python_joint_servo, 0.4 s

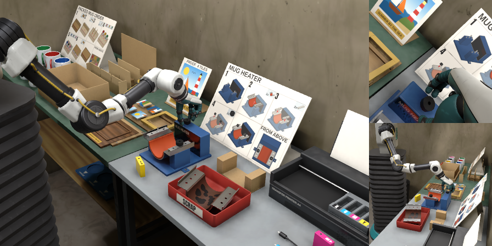R joints 22 31 79 28 -65 1, 540 -459 119, 0 0 -100, 99 -11 0, 41, tips 15 19 124, 24 74 125, 6 75 125, -10 40 66, -21 39 60. Torso joints 440. Base. Camera -769 -1297 952, 74 48 -48, 54 -84 0
arm.servo_j([0.377, 0.540, 1.377, 0.497, -1.134, 0.011])
arm.gripper.move(0.041)
arm.move_thumb(0.015, 0.019, 0.124)
arm.move_index(0.024, 0.074, 0.125)
arm.move_middle(0.006, 0.075, 0.125)
arm.move_ring(-0.010, 0.040, 0.066)
arm.move_little(-0.021, 0.039, 0.060)
torso.move(0.440)
base.move(0.000, 0.000, 0.000)

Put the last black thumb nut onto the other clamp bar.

arm.servo_j([0.378, 0.540, 1.375, 0.496, -1.132, 0.010])
arm.gripper.move(0.018)
arm.move_thumb(0.015, 0.030, 0.124)
arm.move_index(0.024, 0.063, 0.125)
arm.move_middle(0.006, 0.063, 0.125)
arm.move_little(-0.021, 0.039, 0.059)
